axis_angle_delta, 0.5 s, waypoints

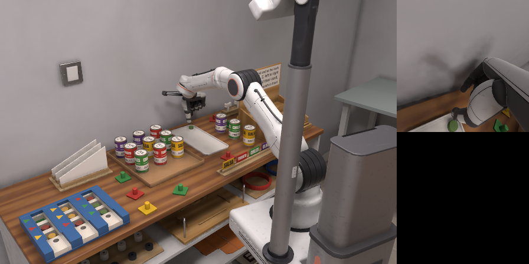R 916 7 50, 16 -11 -98, 82 -54 20, 27, tips 21 32 177, 22 100 178, 8 62 105, -14 57 94, -31 55 84. Base. Camera -713 709 820, 82 -38 -44, -42 -91 0

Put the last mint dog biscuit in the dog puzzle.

position: -0.2 0.0 -0.9; gripper: 2.7; thumb: 0.0 0.0 0.0; index: -0.1 -0.1 0.0; middle: 0.0 0.0 0.0; ring: 0.0 0.0 0.0; little: 0.1 0.0 -0.1
base: 0.0 0.0 0.0
